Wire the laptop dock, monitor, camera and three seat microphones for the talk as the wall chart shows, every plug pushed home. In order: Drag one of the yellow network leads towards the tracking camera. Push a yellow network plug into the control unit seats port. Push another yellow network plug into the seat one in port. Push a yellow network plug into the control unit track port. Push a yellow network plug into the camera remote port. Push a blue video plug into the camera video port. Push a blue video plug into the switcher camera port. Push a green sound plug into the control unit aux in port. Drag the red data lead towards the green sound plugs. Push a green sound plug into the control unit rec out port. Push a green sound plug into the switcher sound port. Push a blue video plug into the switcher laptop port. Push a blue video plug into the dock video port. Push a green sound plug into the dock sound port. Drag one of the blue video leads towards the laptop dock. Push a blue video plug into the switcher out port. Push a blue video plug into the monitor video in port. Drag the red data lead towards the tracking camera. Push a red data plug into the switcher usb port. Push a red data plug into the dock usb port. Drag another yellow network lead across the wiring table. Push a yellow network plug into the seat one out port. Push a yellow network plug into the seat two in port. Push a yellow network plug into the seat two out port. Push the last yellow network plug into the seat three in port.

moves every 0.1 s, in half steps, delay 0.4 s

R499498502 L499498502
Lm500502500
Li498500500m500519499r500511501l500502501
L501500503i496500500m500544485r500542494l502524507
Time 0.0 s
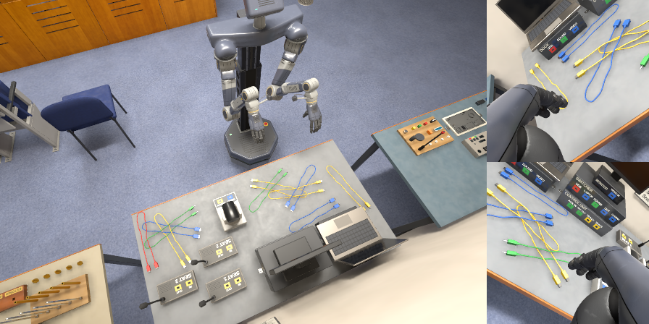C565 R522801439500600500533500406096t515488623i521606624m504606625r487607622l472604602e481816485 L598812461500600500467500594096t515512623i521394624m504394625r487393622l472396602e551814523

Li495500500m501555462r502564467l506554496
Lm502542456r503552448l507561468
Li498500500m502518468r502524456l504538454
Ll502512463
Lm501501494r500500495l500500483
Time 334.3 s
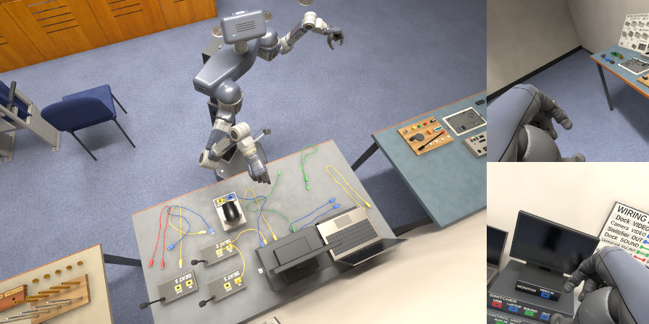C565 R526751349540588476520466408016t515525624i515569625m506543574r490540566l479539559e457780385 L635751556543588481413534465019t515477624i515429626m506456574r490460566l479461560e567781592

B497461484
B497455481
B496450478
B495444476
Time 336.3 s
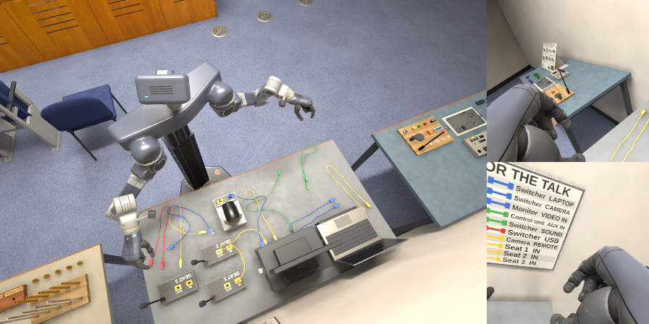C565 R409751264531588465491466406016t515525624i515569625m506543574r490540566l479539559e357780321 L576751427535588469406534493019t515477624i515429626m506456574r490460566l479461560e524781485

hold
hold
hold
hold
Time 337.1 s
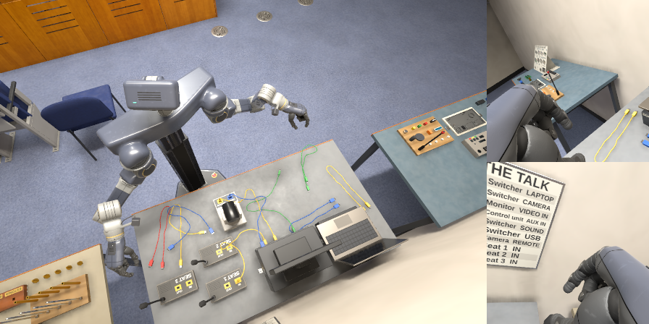C565 R398751259530588463488465407016t515525624i515569625m506543574r490540566l479539559e344780316 L570751417533588467406534496019t515477624i515429626m506456574r490460566l479461560e517781474

hold
E501500
E515501
E541502
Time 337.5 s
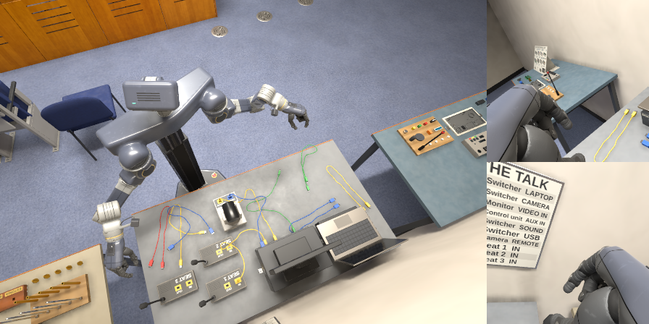C565 R397751258530588464488466407016t515525624i515569625m506543574r490540566l479539559e344780316 L569751416534588467406534496019t515477624i515429626m506456574r490460566l479461560e517781474

E575504
E606506
E631508
E646509
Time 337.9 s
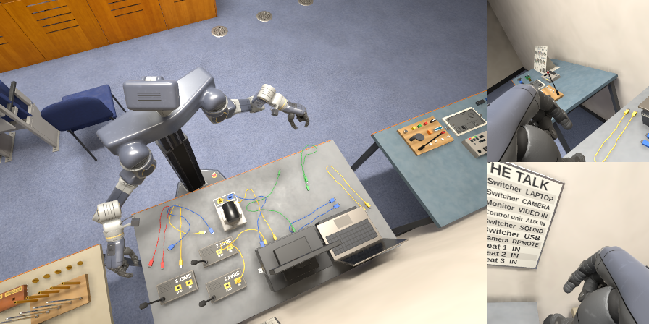C565 R397751258530588464488466407016t515525624i515569625m506543574r490540566l479539559e344780316 L569751416534588467406534496019t515477624i515429626m506456574r490460566l479461560e517781474

E649509
E641508
E621507
E592505
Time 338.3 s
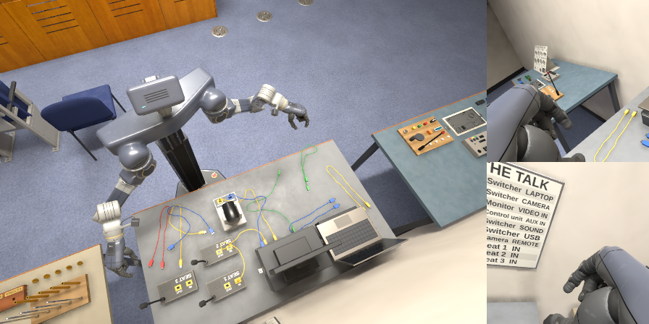C565 R397751258530588464488466407016t515525624i515569625m506543574r490540566l479539559e344780316 L569751416534588467406534496019t515477624i515429626m506456574r490460566l479461560e517781474

E556503
hold
hold
hold
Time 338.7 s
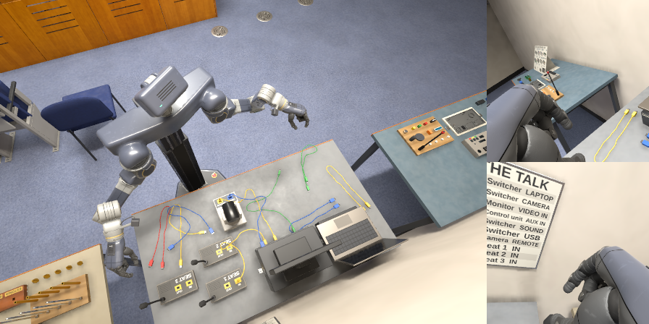C565 R397751258530588464488466407016t515525624i515569625m506543574r490540566l479539559e344780316 L569751416534588467406534496019t515477624i515429626m506456574r490460566l479461560e517781474

hold
hold
hold
L503510492t501497500i500504500
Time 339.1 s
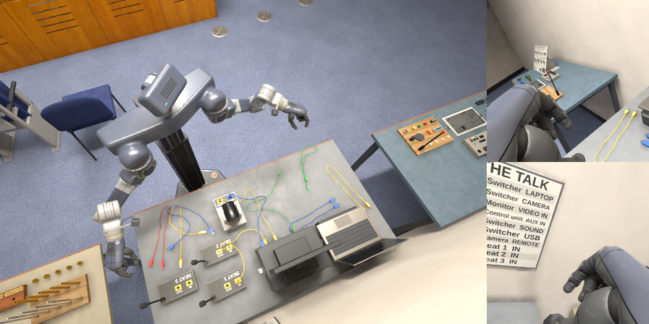C565 R397751258530588464488466407016t515525624i515569625m506543574r490540566l479539559e344780316 L569751416534588467406534496019t515477624i515429626m506456574r490460566l479461560e517781474

L511526483499500503500t501496500i500506499
L519554476497498503500t502484497i502516496m500500498r500500498l500500498
L524582472495498504500t500498500i500504499m500501500r500500501l500499500
L527600469494498507500t501488497i502512497m500500498r500500499l500500499e451570472
L528608468492498507500t499507501i498493502m500500501r500500501l500500501e444566472
L532612471492496507500e440564467
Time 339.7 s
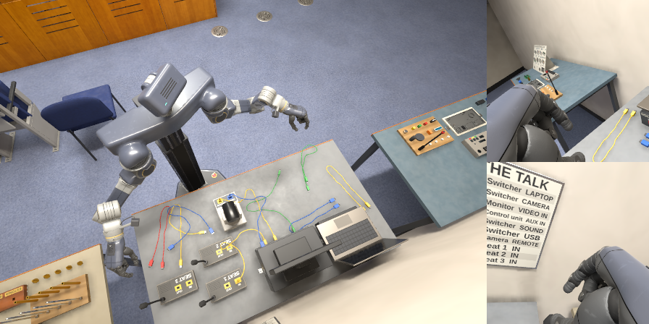C565 R397751258530588464488466407016t515525624i515569625m506543574r490540566l479539559e344780316 L570754415533589467406533496015t515475624i515432625m506456574r490460566l479461560e517783472

L532614473492494507500t499508502i498491502e442558464
L532614473490494508500e446548465
L532614473488494509500e451540467
L533614475488494509500e458532469
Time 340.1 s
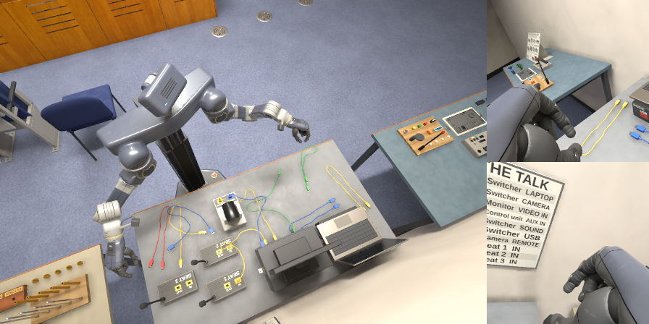C565 R397751258530588464488466407016t515525624i515569625m506543574r490540566l479539559e344780316 L576774407529589464404529493001t516465622i517442623m506456573r490460565l478461559e507797466

L532614477486494509500e468524472
L533614479485492510500e477518474
L535614480485490510500e488510479
L536614482485490510500e500504483
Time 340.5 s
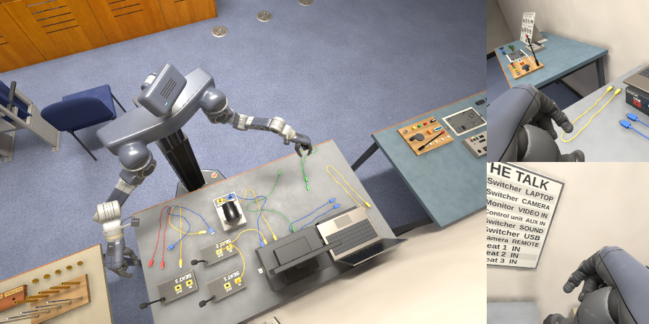C565 R397751258530588464488466407016t515525624i515569625m506543574r490540566l479539559e344780316 L584799401525588459403522487013t515473624i515434625m506456574r490460566l478461559e496807459

L535614485483490511500e509500484
L532610483483492511500e516498485
L528602485484492508500e525494486
L521578488489494506500
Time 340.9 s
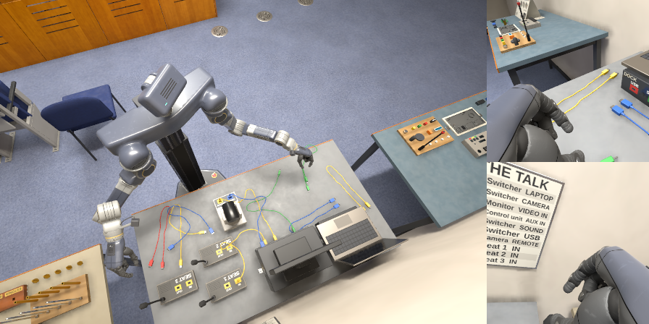C565 R397751258530588464488466407016t515525624i515569625m506543574r490540566l479539559e344780316 L592828394520584450403511480013t515473624i515434625m506456574r490460566l478461559e491811453

L514552491494496502500
L507524497
hold
hold
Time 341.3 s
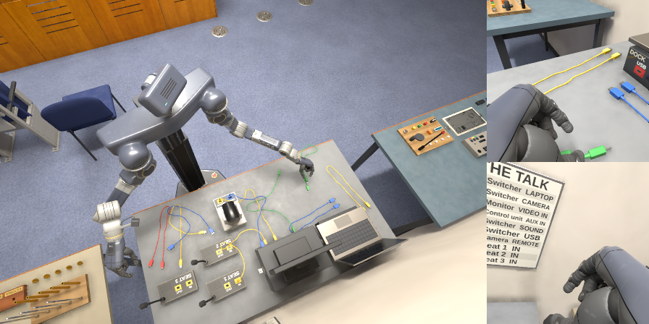C565 R397751258530588464488466407016t515525624i515569625m506543574r490540566l479539559e344780316 L597849390517580442403502474013t515473624i515434625m506456574r490460566l478461559e493811450

hold
hold
hold
L500498500
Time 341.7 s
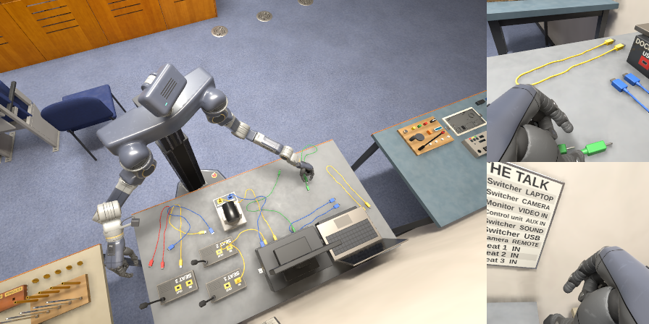C565 R397751258530588464488466407016t515525624i515569625m506543574r490540566l479539559e344780316 L599856389517579440404500473013t515473624i515434625m506456574r490460566l478461559e496810449

hold
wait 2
L501518487500502500500
L505536473
L504538471
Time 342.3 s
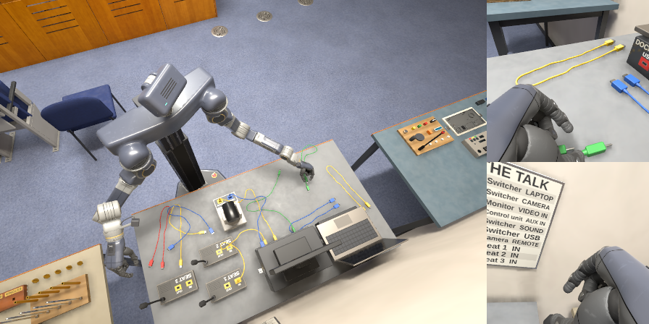C565 R397751258530588464488466407016t515525624i515569625m506543574r490540566l479539559e344780316 L599856388517579441404500473013t515473624i515434625m506456574r490460566l478461559e496810449

L503530475
L502524482500500500500
L501518487
L500510494
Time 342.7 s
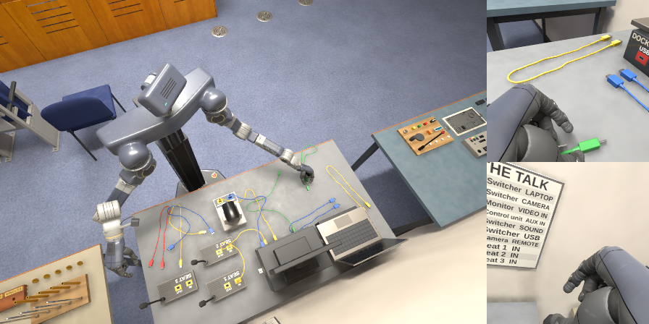C565 R397751258530588464488466407016t515525624i515569625m506543574r490540566l479539559e344780316 L600861384516579441404500474013t515473624i515434625m506456574r490460566l478461559e498809447

hold
hold
hold
Ll501500500
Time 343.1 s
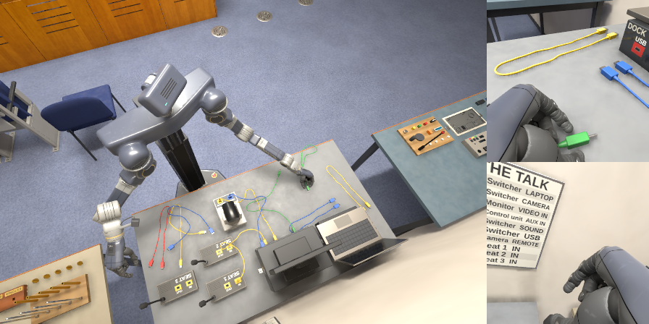C565 R397751258530588464488466407016t515525624i515569625m506543574r490540566l479539559e344780316 L601866380516579440403500474013t515473624i515434625m506456574r490460566l478461559e501809443

L499502503
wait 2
Lt500495500i500504500
hold
Lt499495500i500504500
Lt499495500i500505500
Lt499496500
Lt500495500i501505500
